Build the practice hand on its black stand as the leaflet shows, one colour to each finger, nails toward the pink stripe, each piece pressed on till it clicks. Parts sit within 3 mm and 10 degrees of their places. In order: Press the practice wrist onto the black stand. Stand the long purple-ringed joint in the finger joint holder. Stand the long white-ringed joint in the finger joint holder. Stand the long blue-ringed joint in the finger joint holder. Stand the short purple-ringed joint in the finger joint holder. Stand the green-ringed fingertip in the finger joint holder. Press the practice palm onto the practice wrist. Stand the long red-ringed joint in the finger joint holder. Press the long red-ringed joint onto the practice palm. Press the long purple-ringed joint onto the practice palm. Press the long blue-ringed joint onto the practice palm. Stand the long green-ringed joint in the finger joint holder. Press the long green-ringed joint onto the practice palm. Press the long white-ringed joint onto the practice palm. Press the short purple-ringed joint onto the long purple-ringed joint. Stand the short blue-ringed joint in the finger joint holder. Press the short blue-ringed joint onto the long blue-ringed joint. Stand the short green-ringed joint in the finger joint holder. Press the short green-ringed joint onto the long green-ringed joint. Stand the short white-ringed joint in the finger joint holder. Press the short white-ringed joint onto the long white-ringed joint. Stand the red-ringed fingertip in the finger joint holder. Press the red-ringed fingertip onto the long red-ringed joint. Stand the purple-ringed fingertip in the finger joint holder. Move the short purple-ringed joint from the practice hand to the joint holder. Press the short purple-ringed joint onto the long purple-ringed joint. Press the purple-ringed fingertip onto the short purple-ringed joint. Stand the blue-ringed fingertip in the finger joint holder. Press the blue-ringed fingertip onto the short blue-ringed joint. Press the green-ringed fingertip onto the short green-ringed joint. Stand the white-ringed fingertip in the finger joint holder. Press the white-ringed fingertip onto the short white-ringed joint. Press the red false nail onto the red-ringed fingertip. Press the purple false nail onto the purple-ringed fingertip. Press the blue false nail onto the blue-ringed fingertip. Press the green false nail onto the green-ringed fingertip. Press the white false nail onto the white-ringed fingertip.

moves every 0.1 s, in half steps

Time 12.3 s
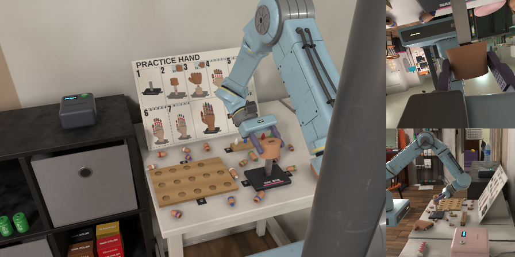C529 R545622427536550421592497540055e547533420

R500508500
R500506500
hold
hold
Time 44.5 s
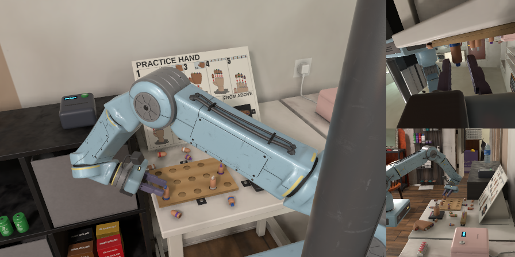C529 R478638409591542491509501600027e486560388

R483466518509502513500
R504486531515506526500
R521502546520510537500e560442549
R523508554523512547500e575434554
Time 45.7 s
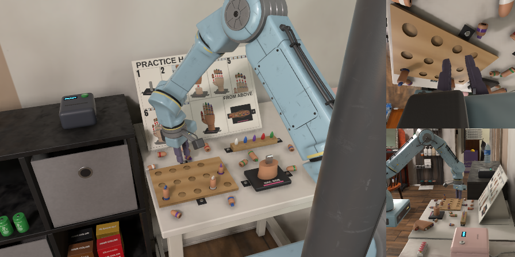C529 R489638443507600503556494583024e532528408

R529508562508524559500
R524506551504520550500
R516504532502512532500
R508504516501506516500
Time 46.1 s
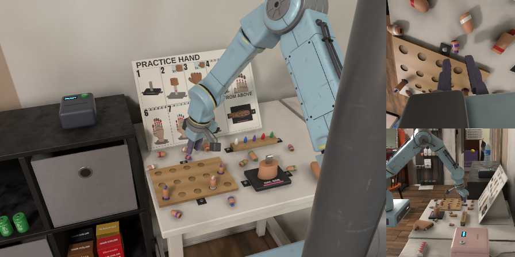C529 R494639453473596508567513573024e552528417

hold
hold
hold
R497506499
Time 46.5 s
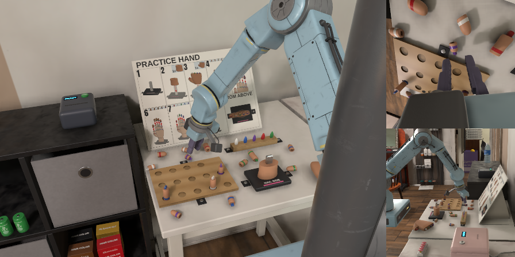C529 R495639454470595508567514573024e553529418

R493514500502502499500
R488526500
R487534502
R492530503
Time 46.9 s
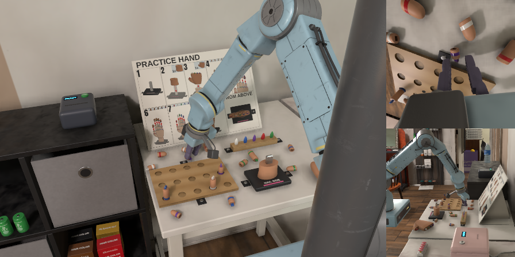C529 R493644454471595509568514572024e549532419

R494518502500500500486
R498508501
hold
hold
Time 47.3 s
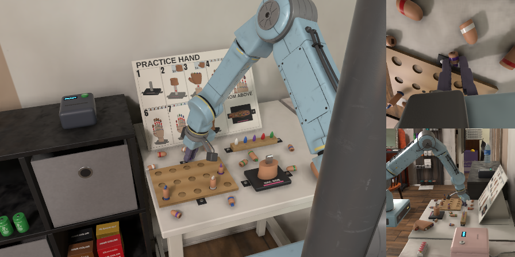C529 R492647454471595509568514572014e548534420

R500500500500500500494
R500500500
R500498500500500500494
R500486500498502501500
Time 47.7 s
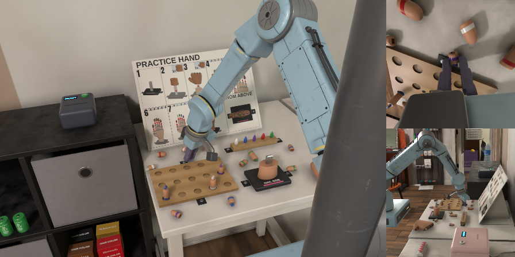C529 R492646454471595509568514572013e548533420

R502472499497506502500
R503456498491516508500
R504448495481530515500
R508464495469546522500
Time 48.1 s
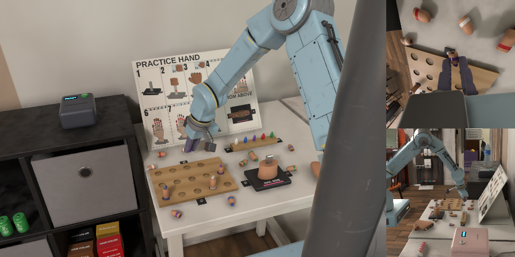C529 R493637454465593505578526557013e554529418

R510486493459558529500
R513498494453564531500
R513500494448564529500
R512502492443560525500
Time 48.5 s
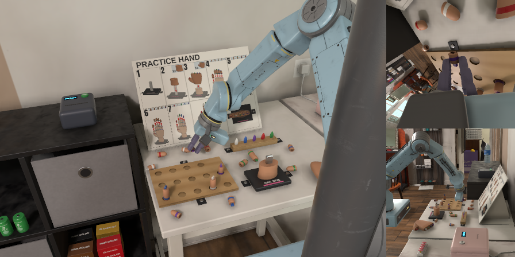C529 R495636452446584494584555502013e571534424

R512502492439558523500
R512502492438556522500e575554527
R512502492435554521500
R512502492431550519500
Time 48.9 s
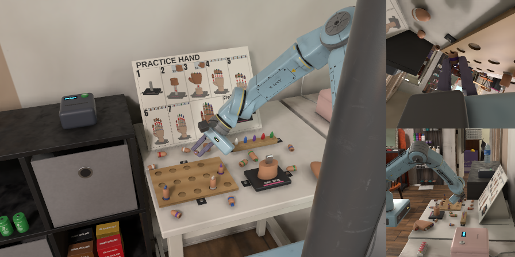C529 R498636451429568483563552443013e586545430

R511500491429546515500
R512500492428542514500
R513502494428536514500
R510510493438528512500
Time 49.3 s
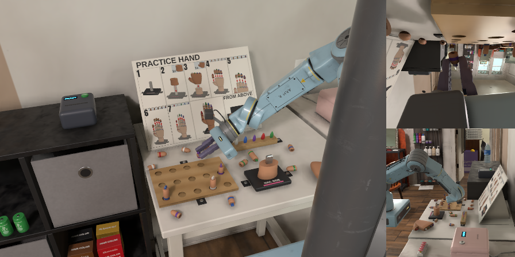C529 R500636449417549474537515408013e595555433

R507516496454520506500
R503518498473510503500
R502516499489504502500
hold
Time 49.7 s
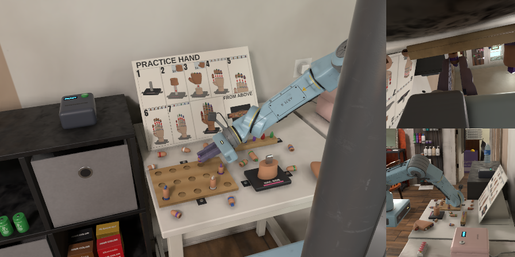C529 R501639449414542472530500405013e598561435

R502502499
hold
hold
R498502501497500499500
R497506499496500501500
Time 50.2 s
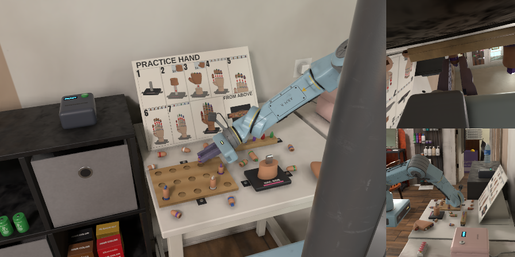C529 R501640449414542472530498405013e598562435

R499510498497500502500
R500514500
R500512500
R500510500
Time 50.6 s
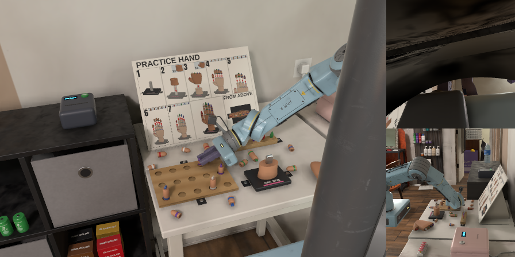C529 R501642448413541472530498405013e598564436

hold
R500502500
hold
hold
R500500500500502500511
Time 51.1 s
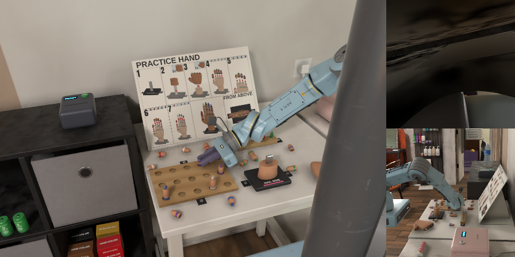C529 R501643448413541472530498405013e598565436

hold
hold
hold
hold
R499500503
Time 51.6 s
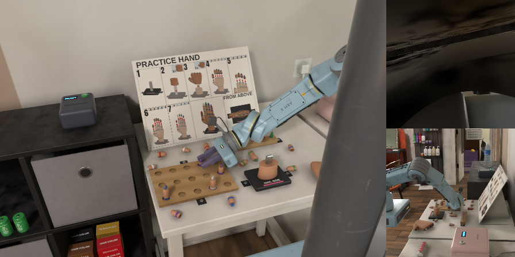C529 R501643448413541472529498404025e598565436

R499498506
R503488505499500498500
R511476502499498496500
R532456501502498484500
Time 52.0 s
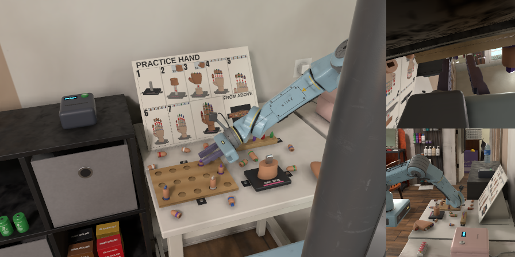C529 R503639449415543471530497405025e597562435

R555444500506498472500e489388450
R578458495509498456500e476376437
R595482493512498442500e448376431
R603492490514496434500e424384428
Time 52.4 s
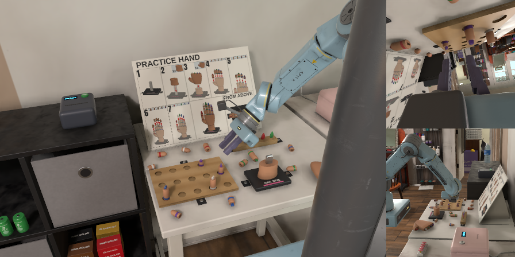C529 R521632448436573475530494405025e591536423

R608496490514496429500
R612498492512498427500
R611498490514498429500
R612500489515498428500
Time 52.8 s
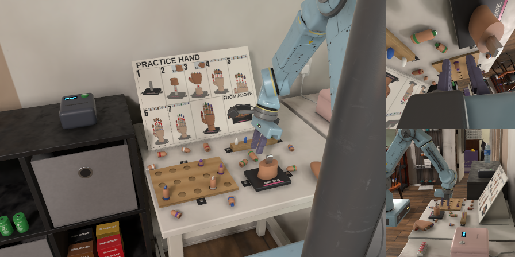C529 R545632446482597483527488404025e573518408

R611500490515498428500
R597504492512498435500
R579510494510498446500
R554524498507498462500
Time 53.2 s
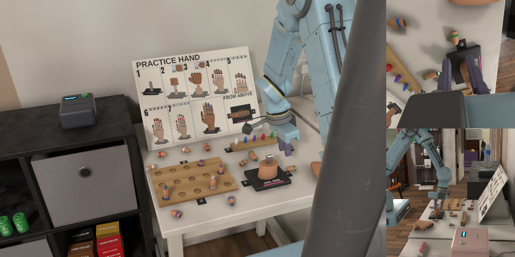C529 R564633444524597492523486404025e555515403

R528534499503498479500
R512532500
R503522498
R500510500
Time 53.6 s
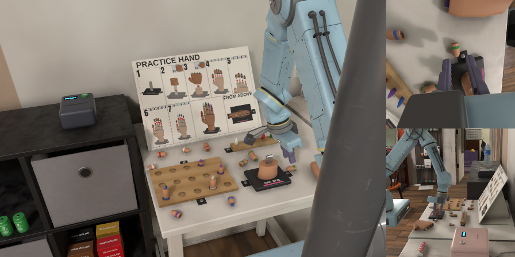C529 R567639444530595493523486404025e550519406

hold
hold
hold
R501504497500502500500
R501508497500504500500
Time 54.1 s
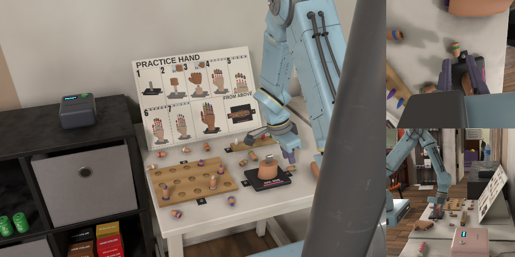C529 R567640444530595493522486403025e550520407

R505518497e506510513
R509526499501502502500
R511532498
R509530496
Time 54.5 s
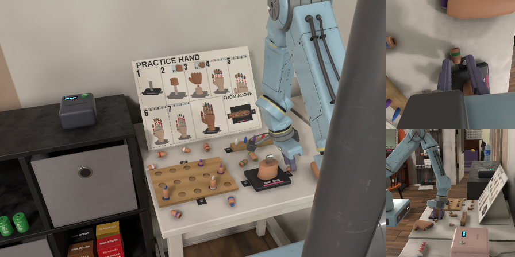C529 R568645443529595493521486403025e550523410

R506522498
R503510501502500499485
hold
R500500500500500500500
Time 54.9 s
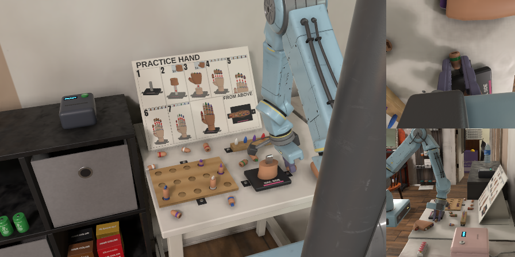C529 R569647443530595493521487403016e549525412

hold
hold
hold
hold
R500492500
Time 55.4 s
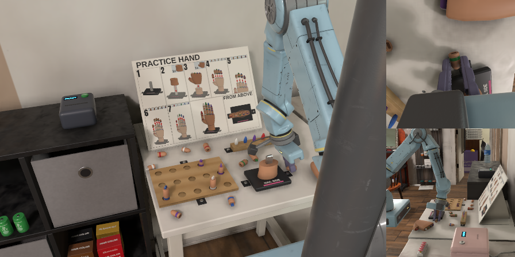C529 R569647443530595493521487403016e550525412

R497480499500498500500
R491454497498490497500
R480428494494476494500
R460410490489456490500
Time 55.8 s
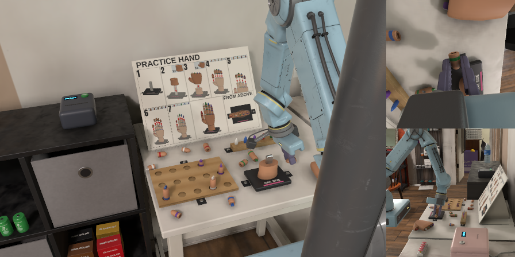C529 R567638443532595494529484406016e550518405

R442410488486440485500
R431430485481430481500
R428454485477426479500
R429480486473426477500
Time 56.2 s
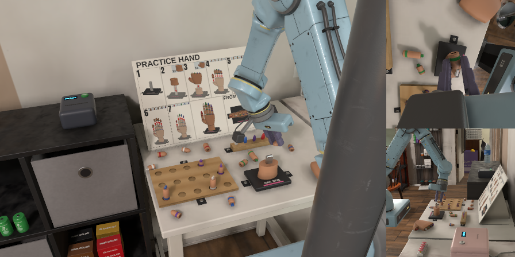C529 R553622440545590501567467434016e544511392

R428494485470428476500
R428500485468432476500
R426502486466432474500e456520505
R428502485464432474500e454522506
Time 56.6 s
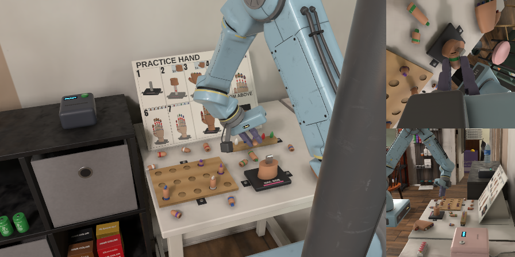C529 R538621436558581508581443485016e535514391

R428502485460434471500
R430500484459440470500
R431502485458442468500
R431502485455444467500
